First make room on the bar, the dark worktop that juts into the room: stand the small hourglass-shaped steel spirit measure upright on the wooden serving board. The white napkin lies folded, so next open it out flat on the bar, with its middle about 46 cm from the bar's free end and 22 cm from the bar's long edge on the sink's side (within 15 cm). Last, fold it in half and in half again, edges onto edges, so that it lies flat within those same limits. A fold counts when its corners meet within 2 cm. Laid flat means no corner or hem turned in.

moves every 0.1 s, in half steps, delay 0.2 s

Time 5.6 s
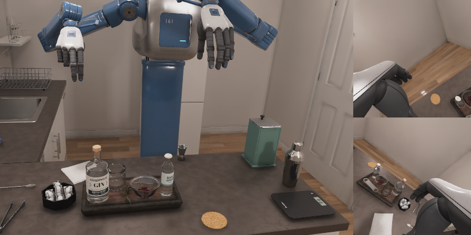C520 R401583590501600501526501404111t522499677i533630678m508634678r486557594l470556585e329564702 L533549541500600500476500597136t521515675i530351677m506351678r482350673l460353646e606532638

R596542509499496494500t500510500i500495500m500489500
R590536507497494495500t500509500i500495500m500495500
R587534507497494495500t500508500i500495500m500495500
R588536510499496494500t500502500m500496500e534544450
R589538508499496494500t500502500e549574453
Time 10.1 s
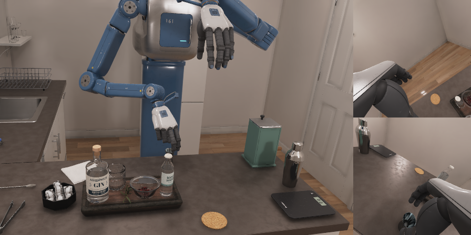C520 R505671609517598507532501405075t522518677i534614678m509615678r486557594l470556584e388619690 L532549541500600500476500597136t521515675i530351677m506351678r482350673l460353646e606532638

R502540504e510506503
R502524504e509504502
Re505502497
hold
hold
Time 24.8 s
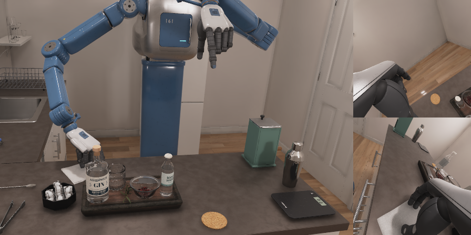C520 R409691580500600500595500468056t521527677i534605678m509605678r486557594l469555584e344578676 L532549541500600500476500597100t521516675i522352676m509437612r485443607l469446611e606532638

Lr501500497
R502498504 Lr500500497l501499498
R502500504 Lr500500497
Lr500500497
R502500501
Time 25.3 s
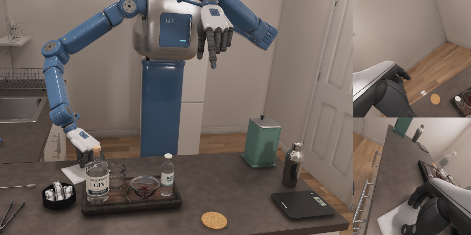C520 R409691581500600500595500468056t521527677i534605678m509605678r486557594l469555584e344578676 L532549541500600500476500597100t521516675i522352676m509438606r486444597l470445585e606532638

R500502503 Lr500499498
hold
hold
Rt501501499
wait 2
R506500505500502500500 L503500505t500498500i500509502
R528500507500506500500m499500500 L511514515t500495501i500512502
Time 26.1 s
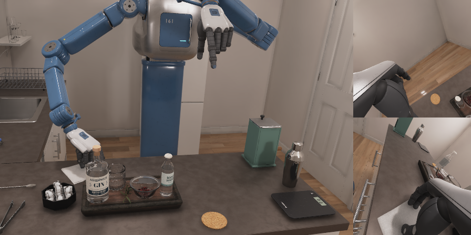C520 R409692580500600500595500468056t521528676i534605678m509605678r486557594l469555584e345578676 L532549541500600500476500597100t521516675i522352676m509438606r486443594l470445585e606532638

R552500512500512500500 L521528525500502500500t500492501i500514501
R575500515500518500500t500500501 L529540531t500491501i500512500
R586500519500520500500i500501500 L532546537500504500500t500490500i500511500
R590498520500520500500 L531548538t499490500i499510500
R590500520498520499500 L529540537502504501500t499489500i499510500
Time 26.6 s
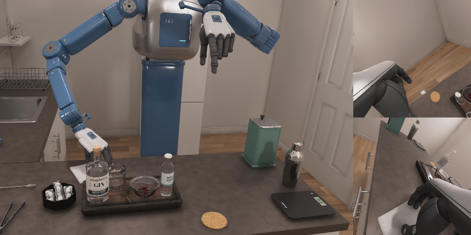C520 R420692582500600500591500459056t521527676i534604678m508605678r486557594l469555584e345579676 L536556546500600500478501597081t522506677i522370678m509438606r486443594l470445585e611537641

R590500517498520499500t501501500i500501500m501501500 L528530536t500489500i500510500
R586500519498518499500 L528532536502504501500t500489500i500511500
R587500520500518497500 L528542536t500489500i500511500
R587500520498520499500 L531548538500502500500t500489500i500511500
R588500518498520499500 L531548538500504500500t500489500i500511500
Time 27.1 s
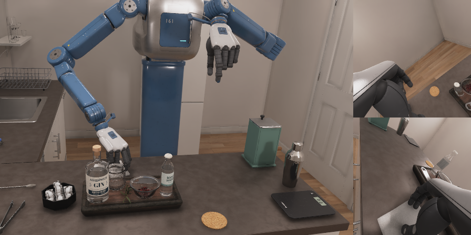C520 R443692586500600501582501443057t521527677i534605678m509605678r486557594l469555584e351586676 L544567555500600499481501598055t521489676i521387678m509438606r486443594l470445585e621546650

R588500518500520500500 L530548535t500489500i500511500
R587500517500520500500 L530548535503502500500t500490500i500511500
R587500517497520500500 L529550537503504500500t500490500i500511500
R587500517497520500500m500500501 L529550537t500490500i500511500
R587500520497520500500 L529550537500504500500t500489500i500505500
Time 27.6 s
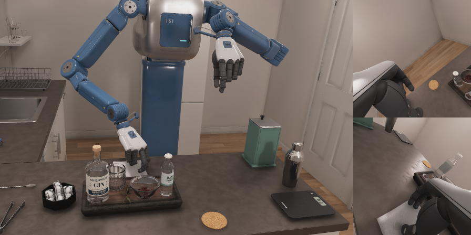C520 R466692590500600501570501428056t521528677i534605678m509605678r486557594l469555584e365603683 L551580564500600500484500599030t521472677i522403678m509438606r486443594l470445585e630554660

R586500519499520502500t501501499 L529546537t500489500i500504500
R587500517500522500500 L531540538502502501500t500501500
R587502517500522500500 L529542537502504501500t501494498i501511497m500500498r500500498l500500498
R586502519499522502500t500499500m499500499 L529546537t500499500i500501500m500500499r499500500l500500501
R586502519499522502500 L526550537500504500500t500496500m499500500l500500501
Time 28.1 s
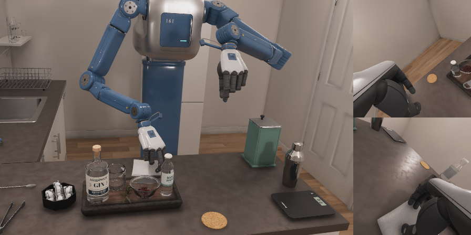C520 R489692594501600501554500416055t522529676i534605678m509605678r486557594l469555584e387619692 L559593574500600500487500599015t521461677i522412678m509438606r486443594l470445585e639561672

R585502516499524502500m500501500 L529550537t500498501r500500501l500500501
R585502516499526502500 L529550537500502500500t500497500i501502500
R587500517499526502500t500500501 L528552536500504500500t501486496i503514495m500500497r500499497l501500497
R584500517499526502500 L526556537t500499500i500499500m500501500r500500499l501500500
R584502517499526502500 L528554539500504500500m500500501
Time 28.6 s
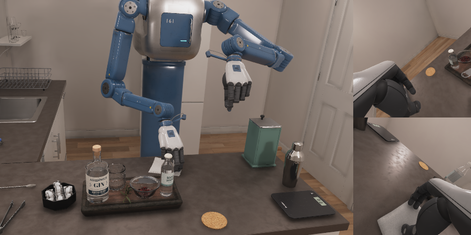C520 R511693597501600500533500406056t521528676i533605678m509605677r486557594l469555584e415629701 L567607583500600500490500599008t522456676i523415678m508438605r486443594l470444585e646566686

R584502517499526502500t500499500 L526552537t499506502r500500501
R583502516500526500500 L525550536500502500500i499496501r500500501
R574502514500524500500 L520548532500502500500
R559502513499518502500 L517540527
R534502510499510502500m500501501 L509522515500502500500
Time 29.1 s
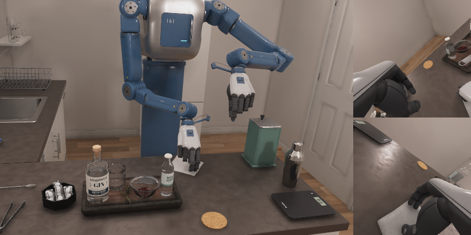C520 R534693601501600500509500400056t521528677i533605678m509605678r486557594l469555584e445631707 L575622593500600500493500600008t521455676i523413678m508438606r486443594l470444585e653569700

Rt501499501 L501506506i500499500
hold
R496502502t502499500
R496498502e496502486 L496498502
R490476502e474504468 L492510506
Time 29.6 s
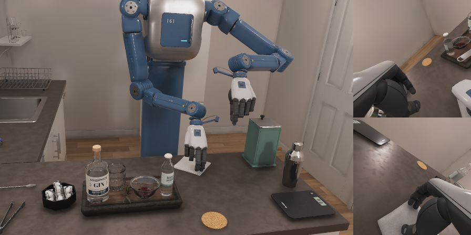C520 R540693602500600500502500400056t521528677i534605678m509605678r486557594l469555584e456630709 L577626595500600500494500600008t521455676i523413678m508438606r486443594l470444585e654570706

R480452502m500501500e447504448 L484526510
R456440500501496498500t499500500e415500430 L466540513502498501500
R432446501503494500500t499501500m500500499e386496419 L450550513500496500500
R412462503503492500500e377490432 L437550513500494500500
R404478504503490500500e390490464 L435548513500494500500
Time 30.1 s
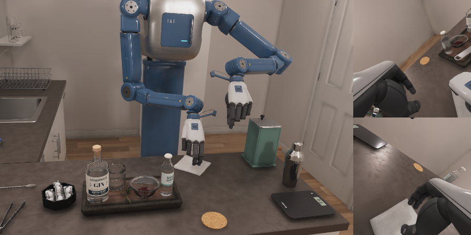C520 R534683602500600499504499400057t522527677i534605678m509606678r486557594l469555584e444631701 L573633597499600501493499600008t521455676i523413678m508438606r486443594l470444585e652573706

R399484503503488500500e408492502 L433546512498494499500
R398484504503488500500e414490517 L433552515498494499500m499500500
R395484504503490500500 L432552514498492499500
R394486503502490501500 L427556513500492500500i500499500
R393488500502490501500 L424558510500492500500e435550478
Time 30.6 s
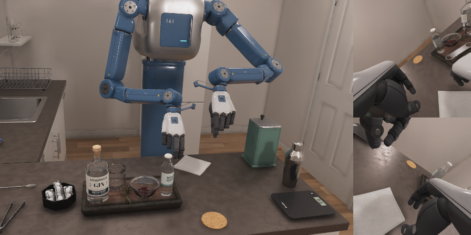C520 R509677603500600500513500401056t521528677i534605678m509606677r486557594l469555584e414628696 L556647600500600500487500599008t521455676i523413678m508438606r486443594l470444585e641586702

R395490502500490500500 L421562508498492499500i500499500m499501499e433550478
R399494500500490500500 L421566508498490499500e426552480
R408496499502490501500 L421568508500490500500i500499500e422550485
R417498497502490501500 L424568507500490500500i501499500m499500500e421546486
R424500497500490500500 L428568506498488499500e419544488
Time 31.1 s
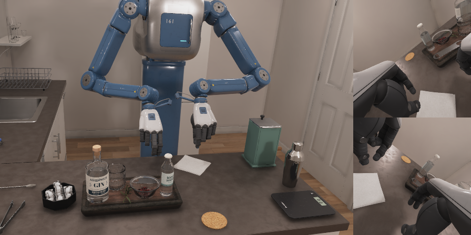C520 R482675603500600500522500403056t521528677i534605678m509606677r486557594l469555584e387621699 L535664602500600501479499598008t521455676i524413678m507438606r486443594l470444585e624600697

R437504498500492500500 L438570503498490499500i501498500m498500500e425540493
R452502499500494500500 L452566502497492500500e437530498
R472500500500496500500 L471560504e459520503
L492550504e478512505
L503532503i500499501m499501499
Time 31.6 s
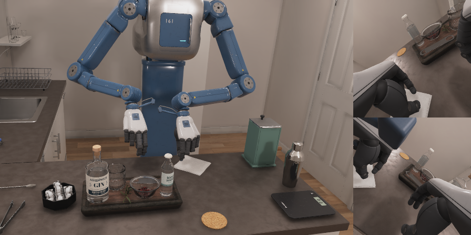C520 R464675601500600500530500405056t521528677i534605678m509606677r486557594l469555584e368610700 L518683602500600501470499596008t521455676i526414677m505437606r486443594l470444585e604611695

R503498503 Li501499501m498501499
hold
hold
Li501498500m498500500
hold
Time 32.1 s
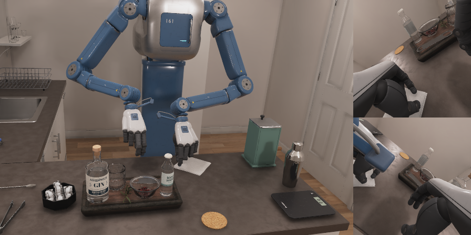C520 R464676601500600500530500405056t521528677i534605678m509606677r486557594l469555584e367609700 L518689602500600500470500596008t521455676i527414678m504438606r486443594l470444585e601612696

Li501498500m498500500
L505496504i501498500
Lm498501499
Lm498501499
L500498503
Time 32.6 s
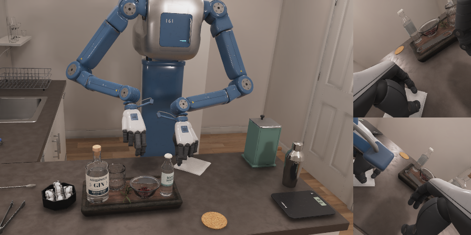C520 R464676601500600500530500405056t521528677i534605678m509606677r486557594l469555584e367609700 L518689602500600500470500596008t521455676i529414678m502438606r486443594l470444585e602612696

hold
Rt500499500i500501501m500499500
Rt500492501i499510502m499489495
Rt500478502i495524502m498467474
Rt500465500i491534499m499462451
Rt500466498i492531497m501471442
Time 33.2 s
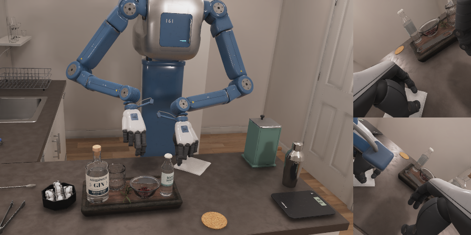C520 R464676601500600500530500405058t521526677i533608679m509603676r486557594l469555584e367609700 L518689602500600500470500596008t521455676i530414678m502438606r486443594l470444585e602612696

Rt500478496i493518496m502490462
Rt500490498i496508498m501499480
Rm500499491 Lr499500500
Rm500499494
Rt500508502i500498501 L503500503500498500500
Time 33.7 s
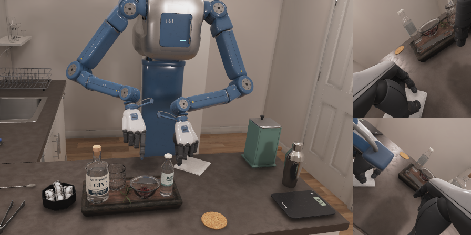C520 R464676601500600500530500405099t521485675i522648676m509563611r486557594l469555584e367609700 L518689602500600500470500596008t521455676i530414678m502438606r486443594l470444585e602612696

Rt500511501i500496501 L505504504500496500500
Rt500513501i500493501 L505508507500496500500
Rt500511500i500490501 L505510507500496500500
Rt500510500i500490500 L506508505498496499500
Rt500511500i500490500 L505504504
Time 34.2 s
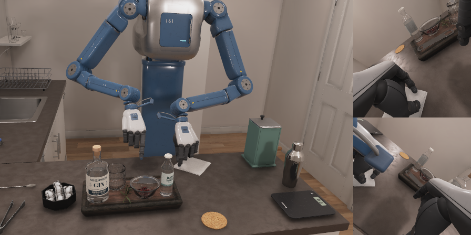C520 R464676601500600500530500405085t522496677i522642678m509562606r486557594l469555584e367609700 L518690603500600500468500595008t521455676i530414678m501438606r485443594l470444585e601613697

Rt500511500i500490500
Rt500511500i500490500
Rt500510500i500489500
Rt500509500i500489500
Rt500509500i500489500
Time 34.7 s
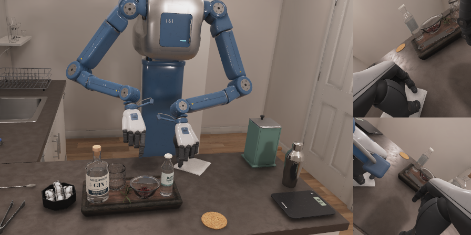C520 R464676601500600500530500405060t521512677i522625678m509562606r486557594l469555584e367609700 L519691603500600500467500594008t521455676i530414678m501438606r485443594l470444585e601614698

Rt500509500i500490500 L502500501
Rt500509500i500490500 L502502501
Rt500509500i500489500 L502502501t500497500i498497500m501500500
Rt500509500i500489500 L502502504t502485496i499508497m502500497r500499497l500500497
Rt500510500i499489500 L502502504t503474491i500520492m503501495r501500496l501500496
